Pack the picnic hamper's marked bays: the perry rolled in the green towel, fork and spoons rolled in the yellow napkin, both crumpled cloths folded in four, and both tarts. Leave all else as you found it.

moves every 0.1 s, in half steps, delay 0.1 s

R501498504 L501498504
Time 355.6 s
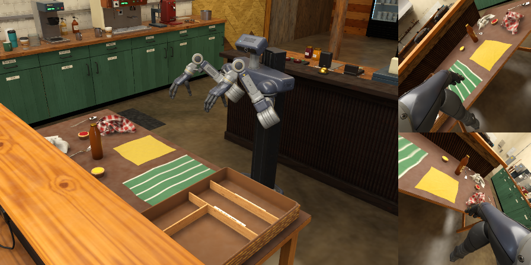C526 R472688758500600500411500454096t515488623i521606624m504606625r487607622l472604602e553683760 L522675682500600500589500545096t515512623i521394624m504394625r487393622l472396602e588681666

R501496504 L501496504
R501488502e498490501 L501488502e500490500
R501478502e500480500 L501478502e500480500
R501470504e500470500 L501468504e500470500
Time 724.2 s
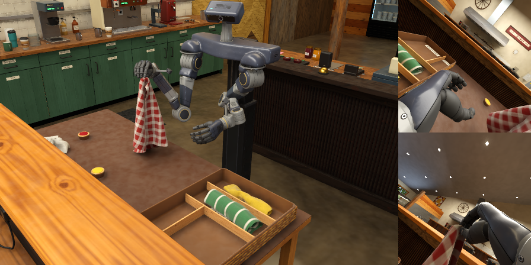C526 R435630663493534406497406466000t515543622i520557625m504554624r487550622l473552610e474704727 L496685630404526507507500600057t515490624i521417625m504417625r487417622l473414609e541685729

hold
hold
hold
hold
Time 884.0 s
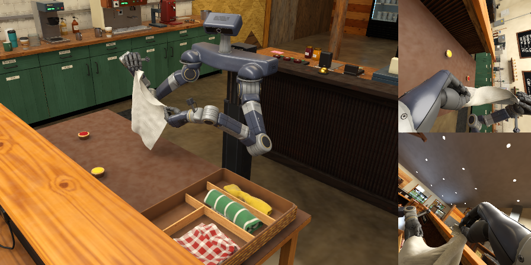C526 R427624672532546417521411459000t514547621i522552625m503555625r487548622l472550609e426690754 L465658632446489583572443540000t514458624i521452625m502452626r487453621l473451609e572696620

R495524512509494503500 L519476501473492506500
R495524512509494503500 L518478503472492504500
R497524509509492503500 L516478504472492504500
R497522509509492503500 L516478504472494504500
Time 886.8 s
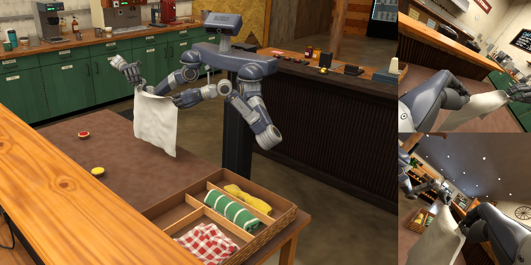C526 R425643678541567438537426444000t514548621i522552625m503555625r487548622l472550609e425688757 L473644634429537559564500577000t514458624i521452625m502452626r487453621l473451609e581682612

hold
hold
hold
hold
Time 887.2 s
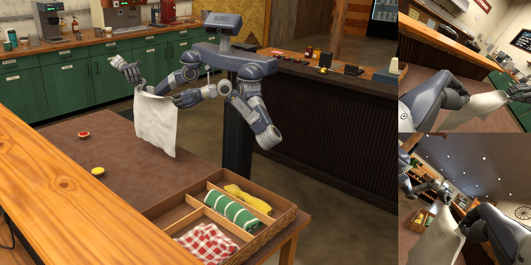C526 R425643678541567438537426444000t514548621i522552625m503555625r487548622l472550609e425688757 L473644634429537559564500577000t514458624i521452625m502452626r487453621l473451609e581682612

hold
hold
hold
hold
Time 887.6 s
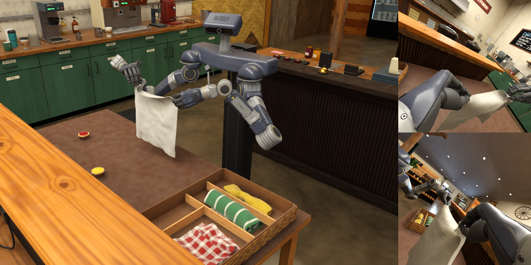C526 R425643678541567438537426444000t514548621i522552625m503555625r487548622l472550609e425688757 L473644634429537559564500577000t514458624i521452625m502452626r487453621l473451609e581682612

hold
hold
hold
hold
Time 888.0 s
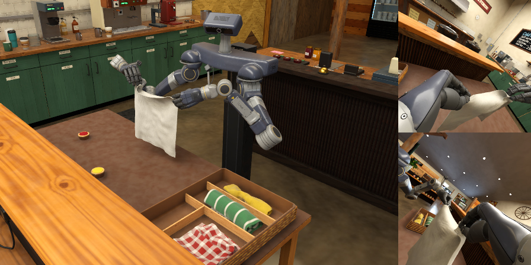C526 R425643678541567438537426444000t514548621i522552625m503555625r487548622l472550609e425688757 L473644634429537559564500577000t514458624i521452625m502452626r487453621l473451609e581682612

hold
hold
hold
hold
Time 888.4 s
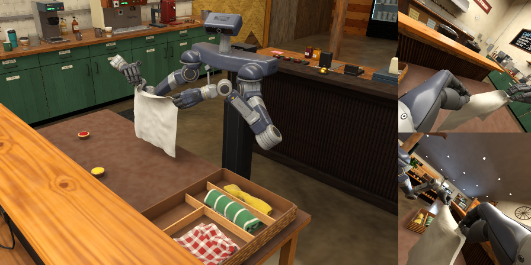C526 R425643678541567438537426444000t514548621i522552625m503555625r487548622l472550609e425688757 L473644634429537559564500577000t514458624i521452625m502452626r487453621l473451609e581682612

hold
hold
hold
hold
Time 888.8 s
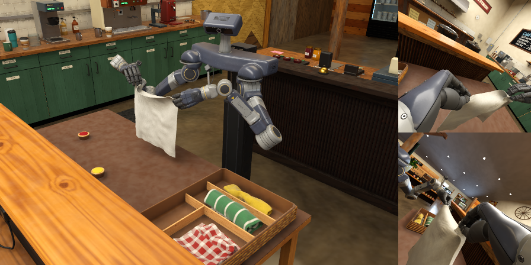C526 R425643678541567438537426444000t514548621i522552625m503555625r487548622l472550609e425688757 L473644634429537559564500577000t514458624i521452625m502452626r487453621l473451609e581682612

hold
hold
hold
hold
R486512489500498500500 L487500483498500499500e494490494
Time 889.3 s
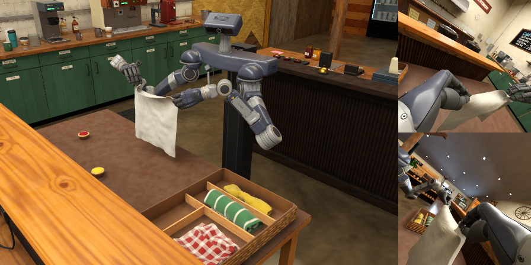C526 R425643678541567438537426444000t514548621i522552625m503555625r487548622l472550609e425688757 L473644634429537559564500577000t514458624i521452625m502452626r487453621l473451609e581682612

R470526478 L471500467498502499500e484484488
R465532473501498502500 L466500462498504499500
R463530476502496501500 L466500462
R466528477 L468498464498502499500
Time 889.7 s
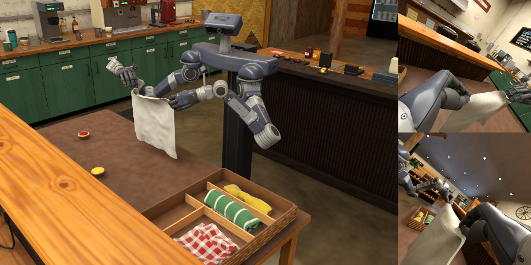C526 R419648674542567439538426444000t514548621i522552625m503555625r487548622l472550609e424688754 L468644628430539560565500576000t514458624i521452625m502452626r487453621l473451609e578680610

R466528477501498502500 L468498464497502497500
R469526474e492484486 L471508467
R473522473501500502500 L472518471
R473520473 L475522472
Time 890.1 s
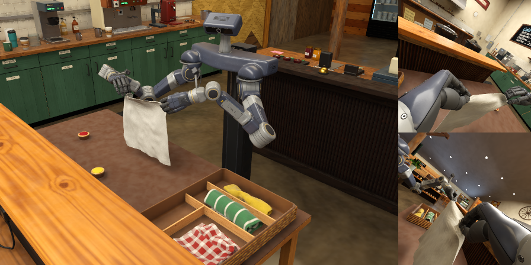C526 R411654668543568441540427445000t514548621i522552625m503555625r487548622l472550609e423685750 L460645620432541560566500575000t514458624i521452625m502452626r487453621l473451609e572678608

R473520473502500501500 L475520472499500498500e484500496
R475520472 L473520473e486498496
R475520474501502502500 L475520474498500499500
R485518484 L485518484
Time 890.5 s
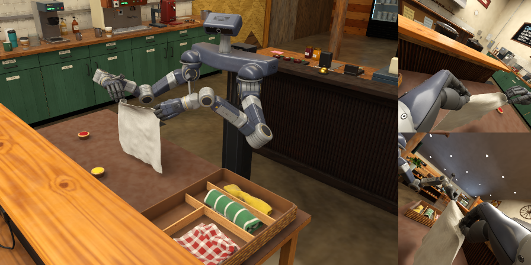C526 R405659662543569442540428444000t514548621i522552625m503555625r487548622l472550609e421682745 L454650613432542561567500575000t514458624i521452625m502452626r487453621l473451609e569678608

R494516494 L494516494
R497516497 L499514496
R499516498 L499516498
R506520505 L506520505
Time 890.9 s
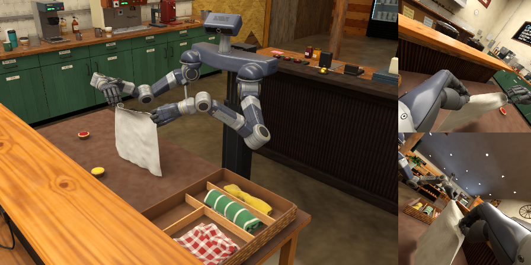C526 R402664659542569441540428444000t514548621i522552625m503555625r487548622l472550609e421682743 L451655610432542560567500575000t514458624i521452625m502452626r487453621l473451609e567681609

R512524511502500501500 L512524511498498499500
R515524514 L515526514
R518526518502500501500 L518526518499500498500
R524528524502498501500 L524528524499502498500e523520514
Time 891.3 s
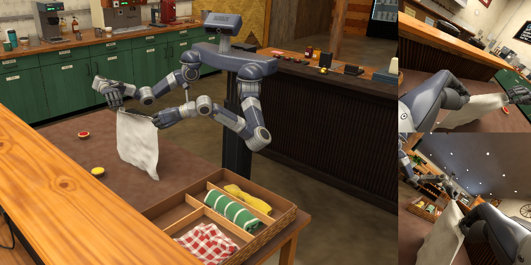C526 R403669660541570442541429443000t514548621i522552625m503555625r487548622l472550609e423685745 L453660612432543559566500575000t514458624i521452625m502452626r487453621l473451609e569684611

R530530531 L530532531497500497500e531522518
R536532535501498502500 L536532535497500497500e530528522
R536534535e526532530 L536532535497500497500e529530527
R534534536502498501500 L536532535e528530529
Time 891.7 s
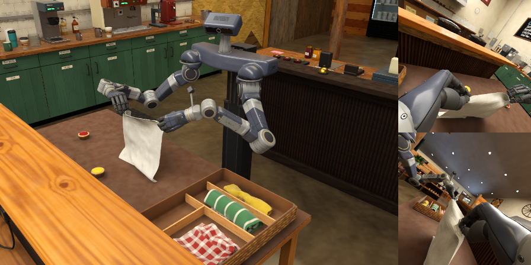C526 R409676667541571443542430442000t514548621i522552625m503555625r487548622l472550609e428693750 L459667618433545559566500575000t514458624i521452625m502452626r487453621l473451609e575690615

R534532536502496501500 L534532536497502497500e528530531
R535532533 L533532534e526528532
R535532531 L533532534497500497500
R533532534502498501500 L535534533
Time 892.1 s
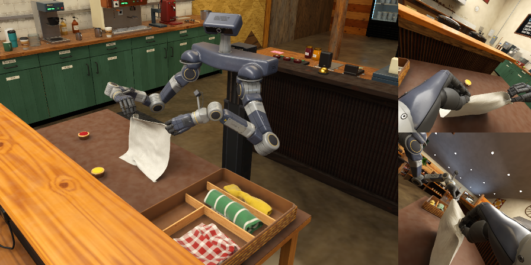C526 R417684674541572445544431442000t514548621i522552625m503555625r487548622l472550609e435700756 L466675626434548558566500575000t514458624i521452625m502452626r487453621l473451609e582697622

R534532536 L536532535499500496500
R533532534502498501500 L533532534497502497500
R530532531502496501500 L530532531497502497500
R530532529502496501500 L530532529497500497500e525522547
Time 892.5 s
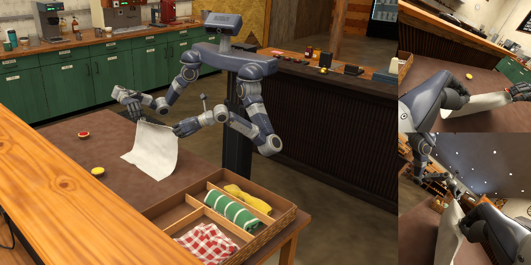C526 R424691682541573446545432442000t514548621i522552625m503555625r487548622l472550609e444707760 L473682633435550557566500575000t514458624i521452625m502452626r487453621l473451609e588704633

R530530529502498501500 L530532531497500497500
R530530531502498501500 L530530531
R530530531502498501500 L530530531497502497500
R530532531503498503500 L530532531
